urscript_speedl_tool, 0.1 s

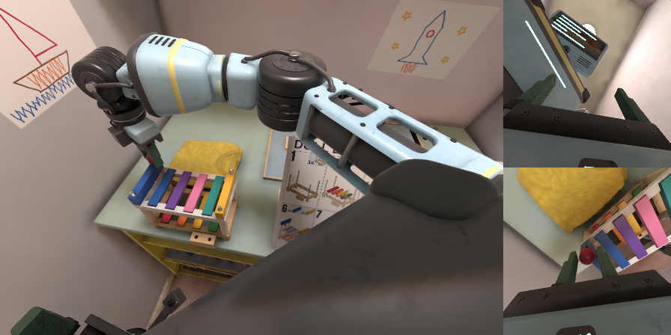R -247 368 342, 0 100 0, 78 0 -62, 36. L -144 242 -11, 17 -98 10, -93 -13 35, 110. Base. Head -30 50. Camera 547, 0 76 64, 100 0 0

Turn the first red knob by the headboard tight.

speedl(in_tool([0.000, 0.000, 0.000, 0.00, 0.00, -2.19]), a=5) # right
rq_move(172) # right
speedl(in_tool([0.000, 0.000, 0.000, 0.00, 0.00, 0.00]), a=5) # left
rq_move(0) # left
set_base([0.000, 0.000, 0.00])
set_head([0.00, 0.00])
